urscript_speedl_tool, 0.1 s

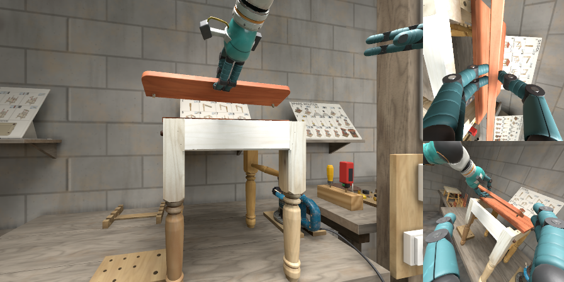R 310 -173 273, -86 -5 52, 49 -40 77, 126, tips 0 -75 146, 12 74 147, -12 74 146. L 23 -160 416, -28 43 86, -7 -90 43, 10, tips 0 14 145, 12 -13 146, -12 -13 146. Base. Head -2 0. Camera 1093, 0 0 100, 100 0 0

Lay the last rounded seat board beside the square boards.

speedl(in_tool([0.000, 0.000, 0.000, 0.00, 0.00, 0.00]), a=5) # right
rq_move(0) # right
set_thumb([0.000, 0.000, 0.000]) # right
set_index([0.000, 0.000, 0.000]) # right
set_middle([0.000, 0.000, 0.000]) # right
speedl(in_tool([-0.103, -0.056, -0.020, 0.00, 0.00, 0.00]), a=5) # left
rq_move(255) # left
set_thumb([0.000, 0.000, 0.000]) # left
set_index([0.000, 0.000, 0.000]) # left
set_middle([0.000, 0.000, 0.000]) # left
set_base([0.000, 0.000, 0.00])
set_head([0.00, 0.00])
